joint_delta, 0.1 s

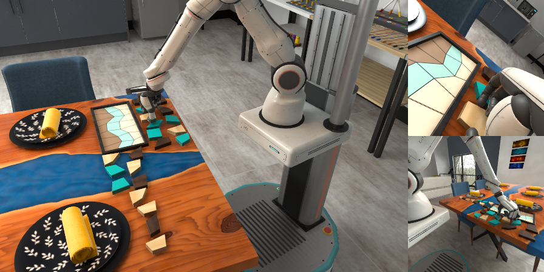R joints 41 31 115 -80 37 109, 425 -444 11, 0 1 -100, -13 -99 -1, 29, tips 23 31 155, 23 102 157, 9 62 106, -14 57 94, -30 56 85. Torso joints 504. Base. Camera 897 762 798, -44 -69 -57, -84 54 0

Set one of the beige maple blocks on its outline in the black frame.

R500500500500500500494t501509499i501495499m500500500r500500500l500500500 B500500500
